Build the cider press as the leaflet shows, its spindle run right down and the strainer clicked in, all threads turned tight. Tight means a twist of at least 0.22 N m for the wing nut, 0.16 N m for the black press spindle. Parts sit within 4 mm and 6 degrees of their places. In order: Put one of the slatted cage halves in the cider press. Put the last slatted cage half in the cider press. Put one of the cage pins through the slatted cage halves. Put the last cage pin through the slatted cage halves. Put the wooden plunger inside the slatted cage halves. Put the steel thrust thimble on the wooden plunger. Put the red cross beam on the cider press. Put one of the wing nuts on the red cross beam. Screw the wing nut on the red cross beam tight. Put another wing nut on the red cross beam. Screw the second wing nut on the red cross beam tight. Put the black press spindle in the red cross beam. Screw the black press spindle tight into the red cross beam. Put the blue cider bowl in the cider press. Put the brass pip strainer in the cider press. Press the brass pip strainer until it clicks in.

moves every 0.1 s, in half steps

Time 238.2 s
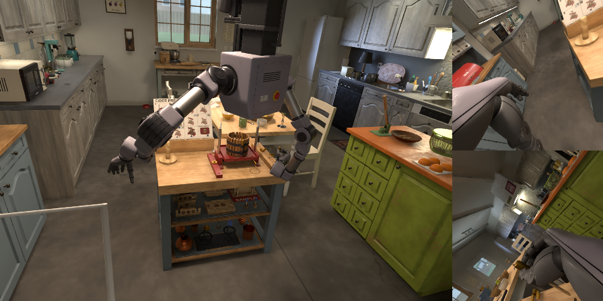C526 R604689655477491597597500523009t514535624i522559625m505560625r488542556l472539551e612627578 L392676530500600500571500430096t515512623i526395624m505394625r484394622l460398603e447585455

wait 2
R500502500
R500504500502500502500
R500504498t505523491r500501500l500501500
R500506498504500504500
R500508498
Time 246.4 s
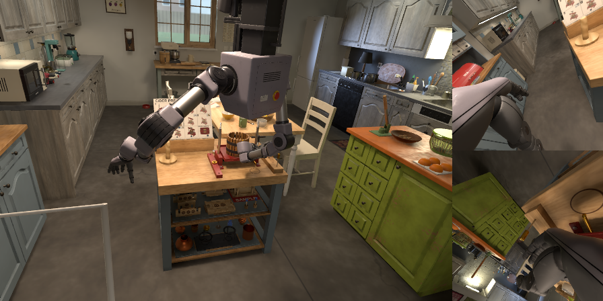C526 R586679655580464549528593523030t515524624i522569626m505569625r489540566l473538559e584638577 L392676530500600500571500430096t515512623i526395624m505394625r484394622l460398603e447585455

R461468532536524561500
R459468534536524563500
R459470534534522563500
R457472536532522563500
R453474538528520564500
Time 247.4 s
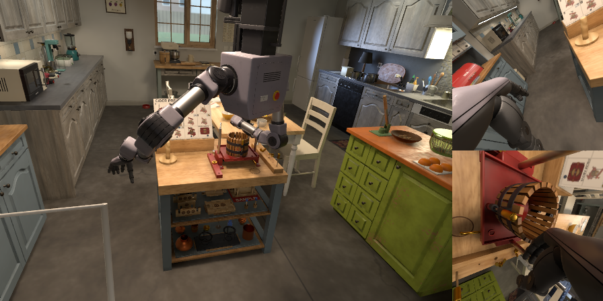C526 R560669675580558516450549571030t515524624i522569626m505569625r489540566l473538559e580642589 L392676530500600500571500430096t515512623i526395624m505394625r484394622l460398603e447585455

R425494553506504568500
R419498556502502570500
R419502556496502567500
R415504556490502567500
R420504552486504562500
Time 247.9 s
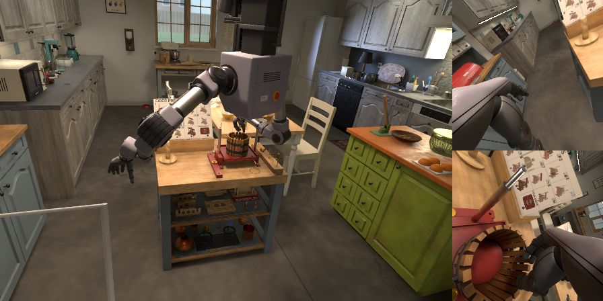C526 R536670689532594513433513574030t515524624i522569626m505569625r489540566l473538559e588641607 L392676530500600500571500430096t515512623i526395624m505394625r484394622l460398603e447585455

R434502542483504552500
R453502530485504538500
R468502521488504525500
R483504512493502515500
R491504507497502508500
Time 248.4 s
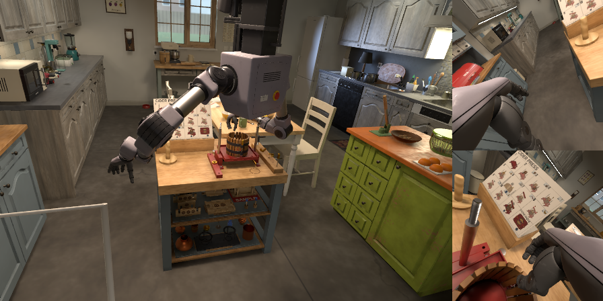C526 R523671697502600501434501575030t515524624i522569626m505569625r489540566l473538559e593638620 L392676530500600500571500430096t515512623i526395624m505394625r484394622l460398603e447585455

R496502502498500504500
R498500500498500502500
hold
hold
hold
R500502500
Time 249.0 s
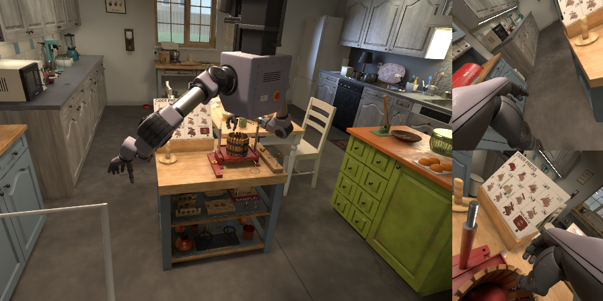C526 R522671697500600500434500575030t515524624i522569626m505569625r489540566l473538559e594638621 L392676530500600500571500430096t515512623i526395624m505394625r484394622l460398603e447585455

R500506500
R500512500
R500518500
R500526500
R500532498
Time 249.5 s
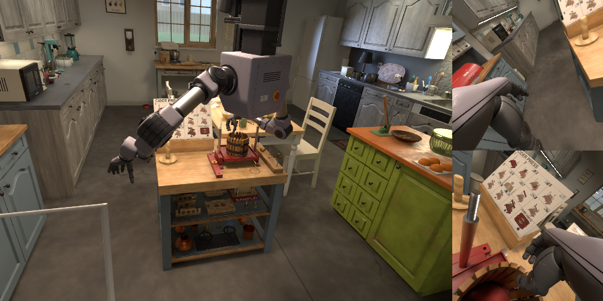C526 R522676697500600500434500575030t515524624i522569626m505569625r489540566l473538559e593638620 L392676530500600500571500430096t515512623i526395624m505394625r484394622l460398603e447585455

R500532498
R500526500
R500518500
R500512500
hold
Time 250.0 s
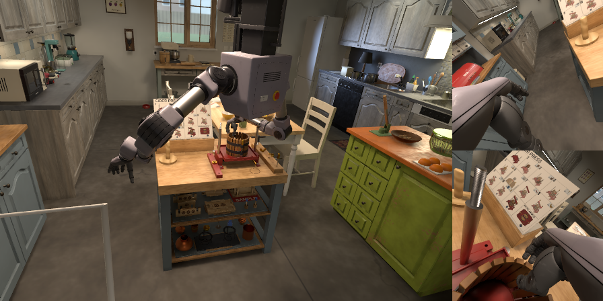C526 R522681697500600500434500575030t515524624i522569626m505569625r489540566l473538559e591639618 L392676530500600500571500430096t515512623i526395624m505394625r484394622l460398603e447585455

R500504500
hold
R500500500
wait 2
Rt500503500i500495500m500496500
Rt500505500i499494500m500495500
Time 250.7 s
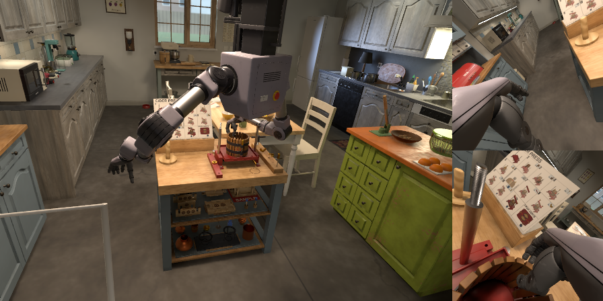C526 R522681697500600500434500575026t515526624i522567626m505567625r489540566l473538559e591639618 L392676530500600500571500430096t515512623i526395624m505394625r484394622l460398603e447585455

Ri499494500m500495500
Rt500504500i499494500m500495500
Rt500504500i499494500m500495500
Ri499493500m500495500
Rt500504500i499493499m500494500
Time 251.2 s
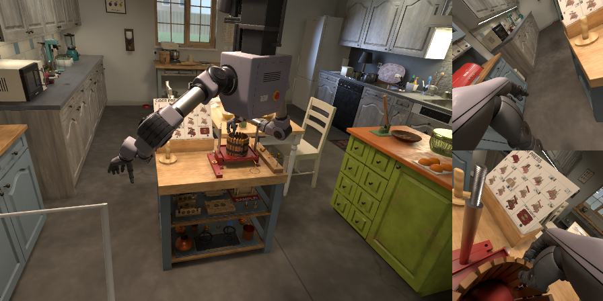C526 R522681697500600500434500575012t515532624i521558626m505559626r489540566l473538559e591639618 L392676530500600500571500430096t515512623i526395624m505394625r484394622l460398603e447585455

Rt500504500i500498499m500494500
Rt500504500i500499499m500494500
Rt499500500i500498500m500499500
Rt500506498i500495499m500496498r500500499l500500499
Rt501513496i499492498m500494496r500500497l500500497
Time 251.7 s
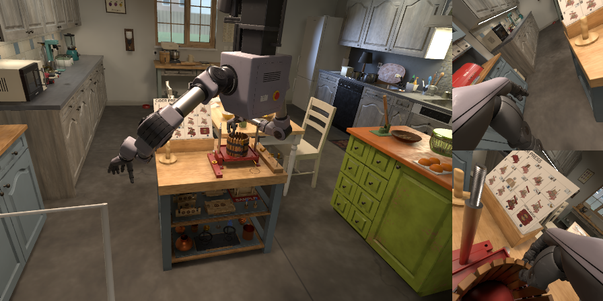C526 R522681697500600500434500575006t515534624i521555626m505555626r489540565l473538559e591639618 L392676530500600500571500430096t515512623i526395624m505394625r484394622l460398603e447585455

Rt502517494i499491496m500492495
Rr500500497l500500498
Rt502517494i499490496m500491496r500500497l500500498
Ri499490497r500500497l500500498
R502500500r500500497l500500498
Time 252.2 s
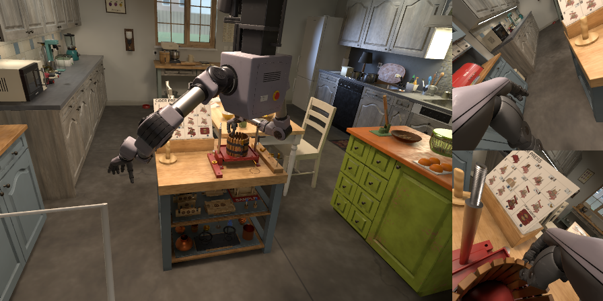C526 R522681697500600500434500575004t515535624i521554626m505555625r489540560l473538555e591639618 L392676530500600500571500430096t515512623i526395624m505394625r484394622l460398603e447585455

R504500500500502500500
R506500499500504500500t503517494r500501497l500501498
R506500501500504500500
R506500501500504500500
Rm500492496r500501499l500501498
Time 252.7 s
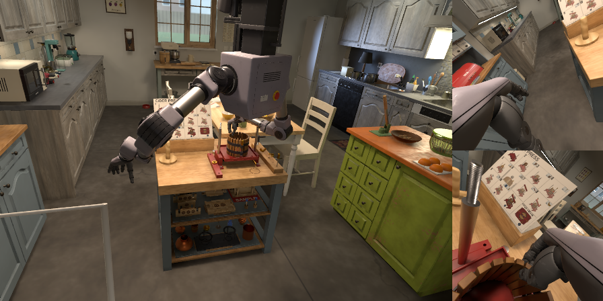C526 R523681697500600500436500577004t515535624i521554626m505555625r488541557l473539553e593639617 L392676530500600500571500430096t515512623i526395624m505394625r484394622l460398603e447585455

hold
hold
Ri499490496r500502499l500501499
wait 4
R500500500500498500500
R498500500500496500500
hold
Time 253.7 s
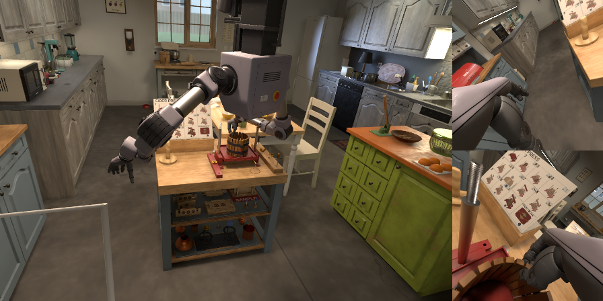C526 R524681697500600500436500576004t515535624i521554626m505554625r488543555l472540550e593639618 L392676530500600500571500430096t515512623i526395624m505394625r484394622l460398603e447585455

R498500500500496500500
hold
R498500500
hold
hold
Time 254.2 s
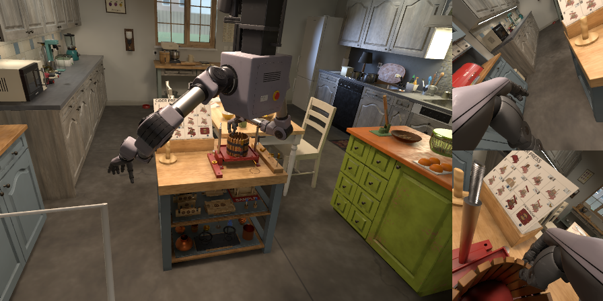C526 R523681697500600500434500575004t515535624i521554626m505554625r488543555l472540550e593639618 L392676530500600500571500430096t515512623i526395624m505394625r484394622l460398603e447585455

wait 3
R500500500500498500500
R500500500500496500500
R500500500500496500500
R498500500500496500500
hold
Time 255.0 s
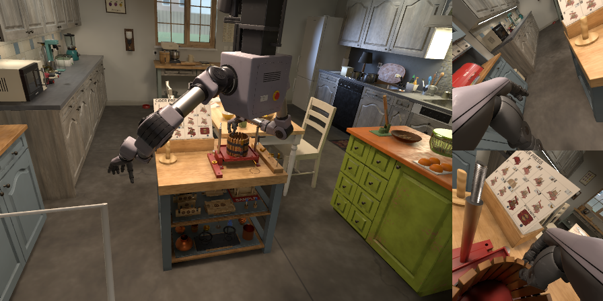C526 R523681697500600500432500573004t515535624i521554626m505554625r488543555l472540550e593639619 L392676530500600500571500430096t515512623i526395624m505394625r484394622l460398603e447585455

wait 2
R500502500t501509497i500495498m500497498
Rt499500500i500499500m500499500
Rt500499500i500501500m500501500
hold
Rt501500500i500501500m500501500
R500502500t500499500i500501500m500502500
Rt500495500i501505500m500506500
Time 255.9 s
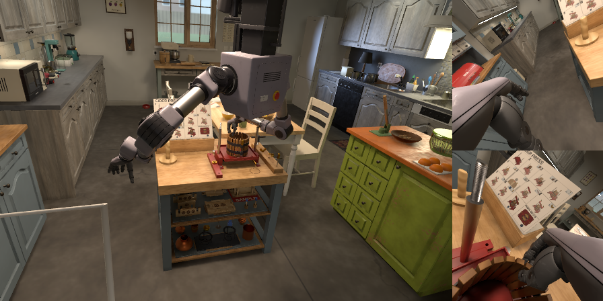C526 R523682697500600500432500573010t515532624i521556626m505557625r488543555l472540550e593639619 L392676530500600500571500430096t515512623i526395624m505394625r484394622l460398603e447585455

Rt500492500i501511500m500510500r500498504l500499504
Rt500491500i501512500m500511500r500497506l501497505
Rt500495500m500507500r500498507l501498506
Rt500499500r500499506l500499505
Rt500502500
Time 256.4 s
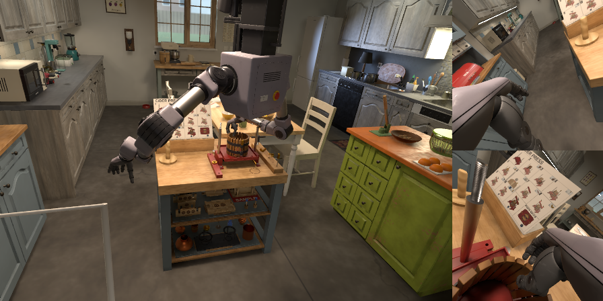C526 R523682697500600500432500573030t515524624i522569626m505568625r489540564l473538558e593639619 L392676530500600500571500430096t515512623i526395624m505394625r484394622l460398603e447585455

R500496500t500499500i500502500m500502500r500500503l500500502
R500490500m500503500
R502476500r500500501l500500501
R506458501500502498500
R517446506499506494500
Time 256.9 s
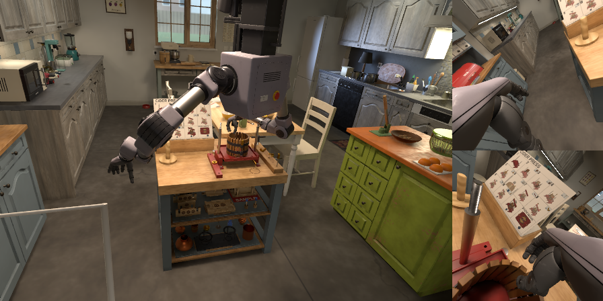C526 R524675697501600500433500574033t515523624i523571626m505571625r489540566l473538560e595638620 L392676530500600500571500430096t515512623i526395624m505394625r484394622l460398603e447585455

R535440511497510490500
R556446517497518484500
R578456523496528478500
R591468526498536474500
R597476527499540472500
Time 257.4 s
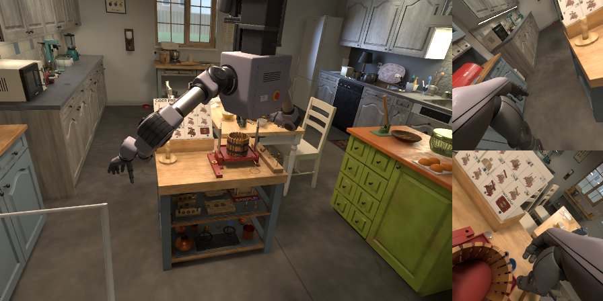C526 R543663702517598496453512587033t515523624i523571626m505571625r489540566l473538560e607629631 L392676530500600500571500430096t515512623i526395624m505394625r484394622l460398603e447585455

R599482525502542474500
R601484525504544474500
R605488522506546473500
R602490519508548473500
R604492515510548473500
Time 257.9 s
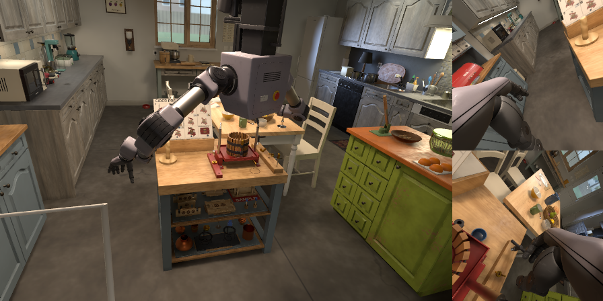C526 R570659708536593488496514599033t515523624i523571626m505571625r489540566l473538560e620616640 L392676530500600500571500430096t515512623i526395624m505394625r484394622l460398603e447585455

R607496510514548473500
R599498507514542477500
R587498502514536479500
R562498500511526485500
R536500499507516491500
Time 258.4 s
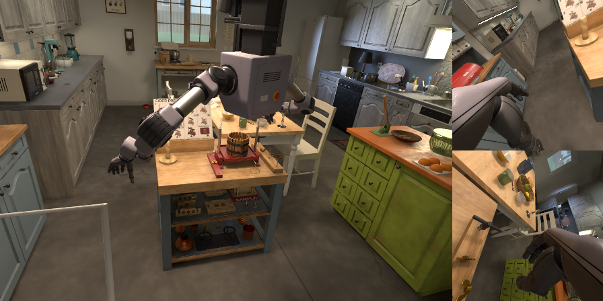C526 R592658709547587485529501596033t515523624i523571626m505571625r489540566l473538560e627606643 L392676530500600500571500430096t515512623i526395624m505394625r484394622l460398603e447585455

R516500501504508496500
R504500500
hold
hold
B500501499
B501506497
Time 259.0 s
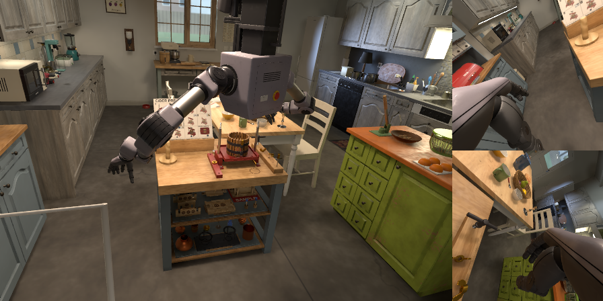C526 R594658708548586485531499595033t515523624i523571626m505571625r489540566l473538560e628606642 L392676530500600500571500429096t515512623i526395624m505394625r484394622l460398603e447585455

B503514492
B505525486
B507536479
B509544475
B511551470
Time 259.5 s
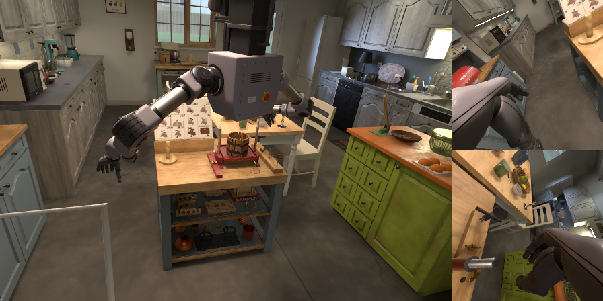C526 R589658695547586481538499593033t515523624i523571626m505571625r489540566l473538560e620606629 L376676530500600500566500425096t515512623i526395624m505394625r484394622l460398603e429585452

B513557467
R500500500 B514563464
B514566462
B514567461
R502498502500500498500 B515567461
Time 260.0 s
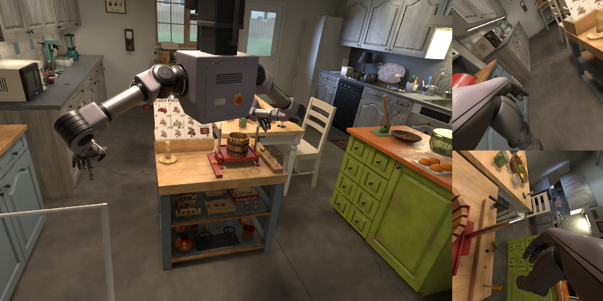C526 R578658668544586475550499587033t515523624i523571626m505571625r489540566l473538560e600606600 L344677535500600500555500416096t515512623i526395624m505394625r484394622l460398603e387585449

B515566461
B514561464
B512557466
B510550471
R502500500 B509541476
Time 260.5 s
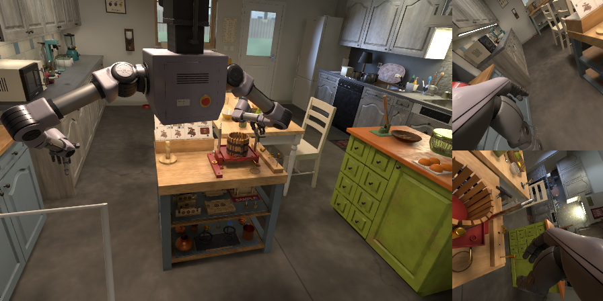C526 R564658646541586470560499580033t515523624i523571626m505571625r489540566l473538560e577606574 L315676542500600500544500410096t515512623i526395624m505394625r484394622l460398603e346585453

B507532481
B505523486
B502514493
hold
hold
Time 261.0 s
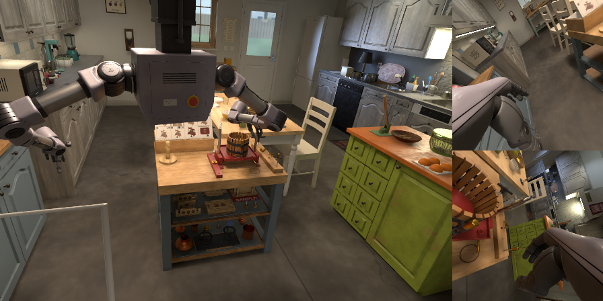C526 R560658640540586468563499578033t515523624i523571626m505571625r489540566l473538560e568607566 L308676545500600500541500409096t515512623i526395624m505394625r484394622l460398603e332585455

hold
hold
hold
hold
hold
R506506503
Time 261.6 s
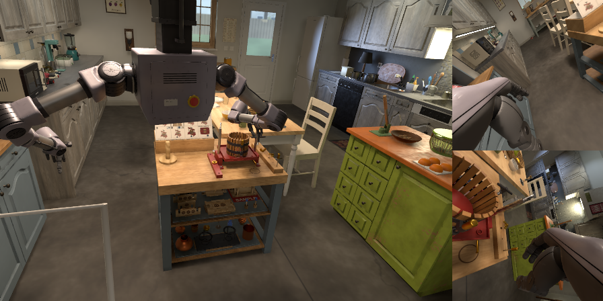C526 R560658640540586469563499578033t515523624i523571626m505571625r489540566l473538560e568607566 L308676545500600500541500409096t515512623i526395624m505394625r484394622l460398603e333585455

R517512508502502502500
R538526517504506504500
R557538525507508505500
R569548530509510509500
R577552533513512511500
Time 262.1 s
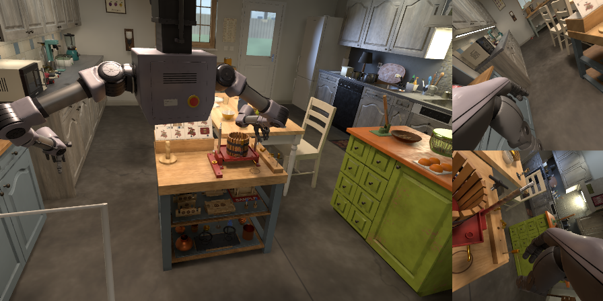C526 R573668646533590470568499573033t515523624i523571626m505571625r489540566l473538560e570602568 L308676545500600500541500409096t515512623i526395624m505394625r484394622l460398603e333585455

R586554534519516514500
R585552532522518518500
R587550530526520522500
R585548528528522523500
R576542521528522523500
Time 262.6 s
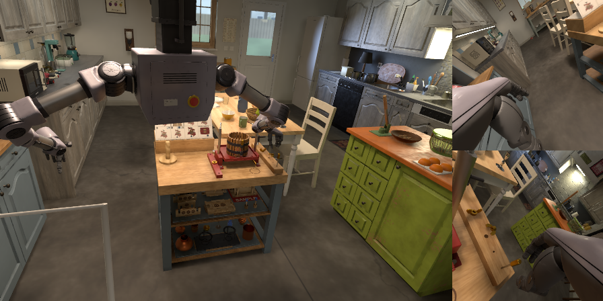C526 R595681654512598486580499559033t515523624i523571626m505571625r489540566l473538560e571600570 L308676545500600500541500409096t515512623i526395624m505394625r484394622l460398603e333585455

R564534516528520522500
R547522512522514516500
R529514507515510509500
R514508505509506505500
R506506501
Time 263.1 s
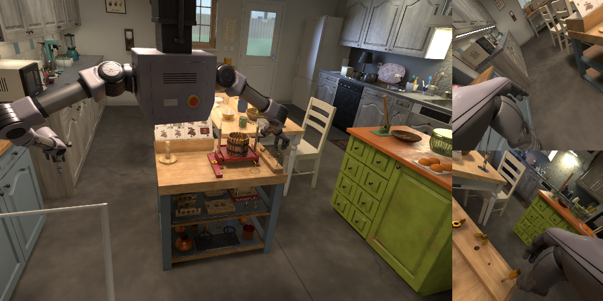C526 R603686657500600499586500551033t515523624i523571626m505571625r489540566l473538560e570602571 L308676545500600500541500409096t515512623i526395624m505394625r484394622l460398603e333585455

R504502500502502500500
hold
hold
hold
hold
R500504500
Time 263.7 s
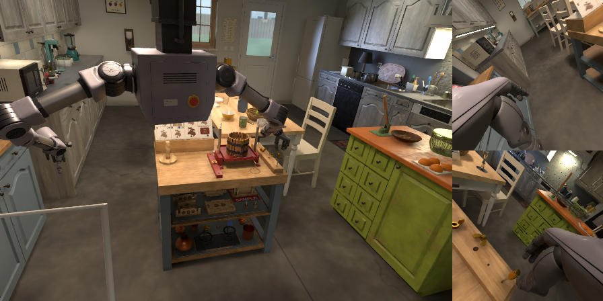C526 R604686657500600500587500550033t515523624i523571626m505571625r489540566l473538560e570602571 L308676545500600500541500409096t515512623i526395624m505394625r484394622l460398603e333585455

R498510500
R498522500
R498532498
R498536498502500502500
R500532498
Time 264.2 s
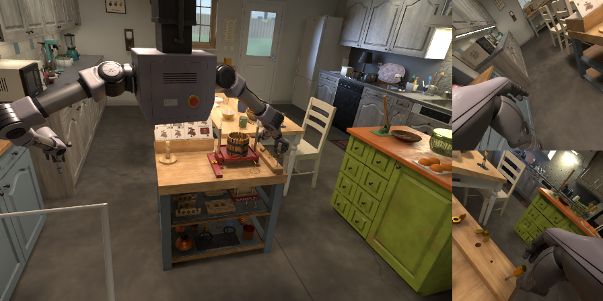C526 R603693657499600500587500550033t515523624i523571626m505571625r489540566l473538560e565609571 L308676545500600500541500409096t515512623i526395624m505394625r484394622l460398603e333585455

R500524500500500500500
R498516500
hold
R502504500
hold
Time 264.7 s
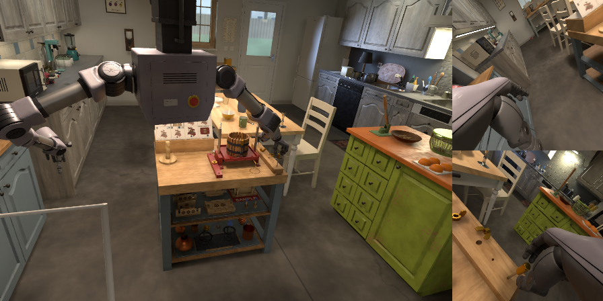C526 R603696657500600500587500550033t515523624i523571626m505571625r489540566l473538560e562612572 L308676545500600500541500409096t515512623i526395624m505394625r484394622l460398603e333585455

hold
hold
Rt500504500i499494500m500496500
Rt500506500i499493499m500495500
Ri499493499m500495500
Rt500505500i499494500m500495500
